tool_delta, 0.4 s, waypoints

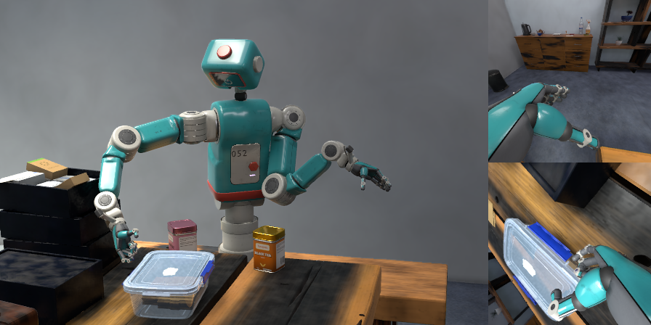R -282 598 1743, 78 4 -63, -21 96 -20, 31, tips 10 3 72, 9 59 73, 4 29 49, -6 26 44, -14 26 39. L 351 509 1960, 19 63 -75, -97 -1 -25, 63, tips 10 8 81, 14 -69 82, 3 -70 83, -8 -70 80, -19 -69 68. Camera 706, 0 22 98, 100 2 0

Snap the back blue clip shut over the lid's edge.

R490522508500500500499t500501501i500500500m500500500r499500500l501500500
